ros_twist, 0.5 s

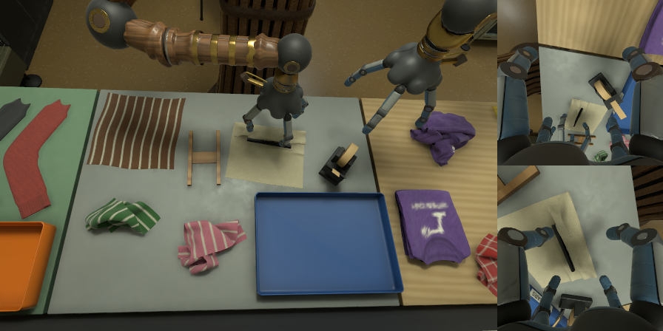R 444 6 78, -1 0 -100, -34 94 1, 135, tips 0 -78 179, 77 0 179, 0 77 179, -78 0 179. L 450 298 209, 0 0 -100, 58 82 0, 195, tips 0 110 179, 110 0 179, 0 -110 179, -110 0 179. Base. Camera 890 -125 800, -37 7 -93, 1 100 7

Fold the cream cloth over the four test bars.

right_twist: {linear: {x: 0.020, y: -0.004, z: 0.010}, angular: {x: -0.01, y: -0.01, z: -0.15}}
right_gripper: {position: 0.136}
right_thumb: {thumb_x: 0.000, thumb_y: 0.000, thumb_z: 0.000}
right_index: {index_x: 0.000, index_y: 0.000, index_z: 0.000}
right_middle: {middle_x: 0.000, middle_y: 0.000, middle_z: 0.000}
right_ring: {ring_x: 0.000, ring_y: 0.000, ring_z: 0.000}
left_twist: {linear: {x: 0.000, y: 0.000, z: 0.000}, angular: {x: 0.00, y: 0.00, z: 0.00}}
left_gripper: {position: 0.195}
left_thumb: {thumb_x: 0.000, thumb_y: 0.000, thumb_z: 0.000}
left_index: {index_x: 0.000, index_y: 0.000, index_z: 0.000}
left_middle: {middle_x: 0.000, middle_y: 0.000, middle_z: 0.000}
left_ring: {ring_x: 0.000, ring_y: 0.000, ring_z: 0.000}
cmd_vel: {linear: {x: 0.000, y: 0.000}, angular: {z: 0.000}}
